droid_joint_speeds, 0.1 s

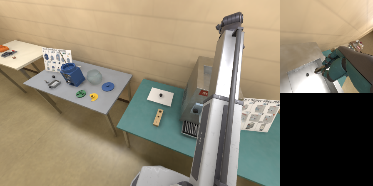R joints 0 113 301 149 92 -127, 838 -85 588, 0 0 -100, 50 -86 0, 8, tips 15 35 122, 23 60 122, 6 58 123, -8 29 64, -17 31 56. Torso joints 704. Base. Head 21 48. Camera 28 200 961, 62 24 -75, 36 -93 0

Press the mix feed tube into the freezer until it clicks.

[0.00, 0.00, 0.000, 0.00, 0.00, 0.00, 1.00, 0.000, 0.000, 0.000, 0.000, 0.000, 0.000, 0.000, 0.000, 0.000, 0.000, 0.000, 0.000, 0.000, 0.000, 0.000, 0.000, -0.003, -0.002, 0.00, 0.00, 0.00]
